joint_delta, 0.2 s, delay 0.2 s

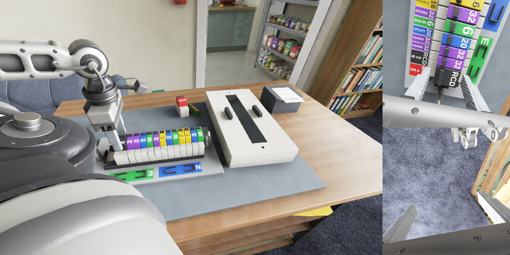R joints 10 121 17 112 -51 101 -152, 298 -358 300, 0 0 -100, 0 100 0, 110. L joints 68 131 -74 137 -81 78 -25, 170 443 95, 1 0 -100, -53 -85 -1, 55. Torso joints 379. Base. Head 49 40. Camera 96 64 412, 51 58 -64, 75 -66 0

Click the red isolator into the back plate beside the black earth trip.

R499501501499500500500500 L493436627430569603527500 B500500500 E500500
